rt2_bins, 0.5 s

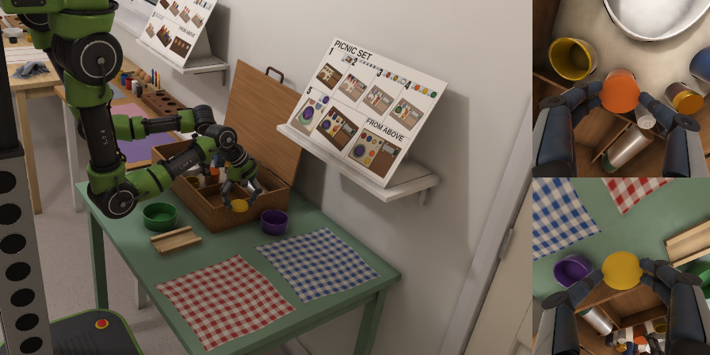R 518 -195 141, 0 0 -100, -94 34 0, 48, tips 0 -33 145, 12 32 146, -12 33 147. L 586 119 81, 0 0 -100, 87 50 0, 48, tips 0 32 145, 12 -33 146, -12 -34 146. Base. Camera -219 -1369 1027, 50 71 -49, 84 -53 9

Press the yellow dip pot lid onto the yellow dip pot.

0 128 128 128 128 128 128 187 128 128 128 128 128 128 128 128 128 128 128 124 128 128 128 188 128 130 129 128 125 128 128 126 128 128 128 128
